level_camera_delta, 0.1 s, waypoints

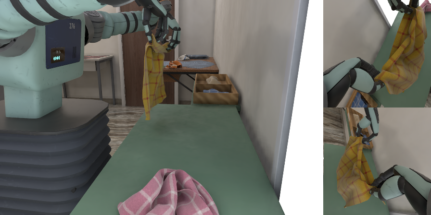R -24 15 686, -12 99 -6, 89 14 44, 0, tips 13 35 104, 18 46 105, 3 45 104. L 17 44 869, -20 97 12, -83 -24 50, 0, tips 13 -35 103, 18 -47 104, 4 -47 104. Base. Camera 297, 0 29 96, 100 1 0

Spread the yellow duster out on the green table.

R498515501500499499500t501511495i498492497m500497499 L499517501t501491497i499507497m499502499 B500500500
